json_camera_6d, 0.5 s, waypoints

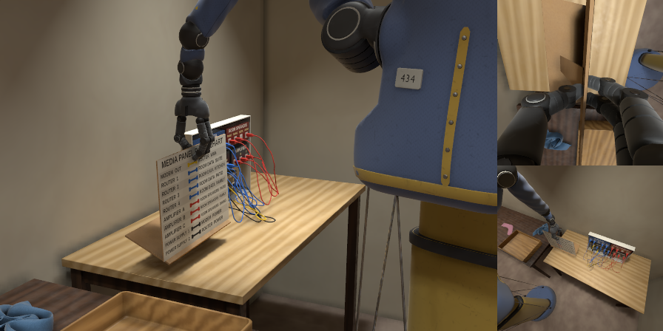R -172 -38 1903, 0 97 23, 90 10 -42, 0, tips 0 -4 174, 15 17 177, -15 17 177. Base. Camera 1573, 0 -97 -23
{"arm": {"position": [-0.172, -0.038, 1.903], "rotation": [0.434, -0.208, 0.877, 0.901, 0.096, -0.423], "gripper": 0.000, "thumb": [0.000, -0.004, 0.174], "index": [0.015, 0.017, 0.177], "middle": [-0.015, 0.017, 0.177]}, "base": [0.000, 0.000, 0.000]}

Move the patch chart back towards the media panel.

{"arm": {"position": [-0.123, -0.024, 1.939], "rotation": [0.442, -0.212, 0.871, 0.897, 0.102, -0.431], "gripper": 0.000, "thumb": [0.000, 0.011, 0.167], "index": [0.015, -0.002, 0.169], "middle": [-0.015, 0.000, 0.170]}, "base": [0.000, 0.000, 0.000]}
